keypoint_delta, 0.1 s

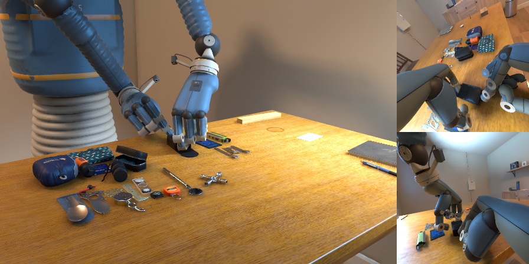R -97 379 1212, 66 64 -39, -14 -41 -90, 0, tips 36 69 129, 32 77 198, 10 70 120, -18 65 107. L -25 392 1153, 5 99 15, 30 -16 94, 26, tips 29 -39 176, 30 -111 178, 11 -70 119, -19 -65 106. Camera 404, 0 29 96, 100 -1 0

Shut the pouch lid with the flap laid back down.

R500500500t500501499i500503500m500500500r500500500 L513491477500500500498500492t500500500i500500500m500500499r500500500
